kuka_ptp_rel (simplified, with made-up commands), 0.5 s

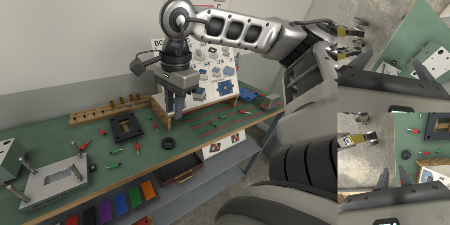R joints 123 67 -101 124 -69 99 -31, 335 -261 221, 0 0 -100, 100 -3 0, 27. L joints 116 47 -117 93 107 -82 -40, 478 254 150, 0 0 -100, 99 16 0, 110. Torso joints 393. Base. Head -40 36. Camera 108 -56 442, 62 -51 -59, -64 -77 0

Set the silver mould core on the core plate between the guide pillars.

R: PTP_REL {A1 -0.06, A2 -0.10, A3 -0.03, A4 -0.12, A5 -0.03, A6 -0.03, A7 -0.03}
L: PTP_REL {A1 -0.08, A2 -0.06, A3 -0.01, A4 -0.17, A5 0.02, A6 0.01, A7 -0.10}
SET_base({forward -45.8, left 8.1, turn_left -18.30})
